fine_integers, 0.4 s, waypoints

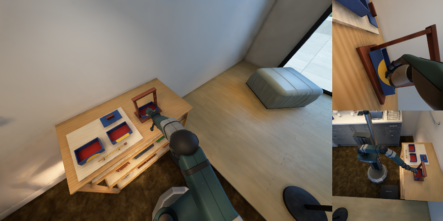R 176 770 57, 39 38 -84, -31 91 26, 0, tips 19 62 113, 21 73 127, 4 71 127. Base. Head 58 52. Camera -20 237 815, 33 52 -79, 85 -53 0
17649,77005,5744,-3398,26261,4632,0,1927,6177,11290,2130,7285,12687,379,7117,12740,0,0,0,10123,9089

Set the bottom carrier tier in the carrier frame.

17631,77250,5740,-3405,26224,4654,1,2038,7177,10558,2108,6388,12572,416,6395,12512,-4,0,-4,10094,9088
